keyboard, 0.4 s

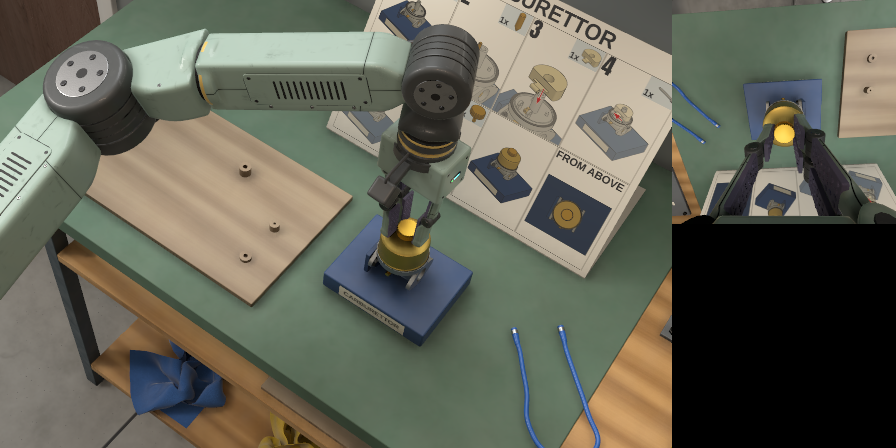R 141 882 664, 0 100 0, -77 0 64, 24. Base. Camera 1014, 5 80 60, 100 -6 0

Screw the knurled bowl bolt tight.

> e26 x6
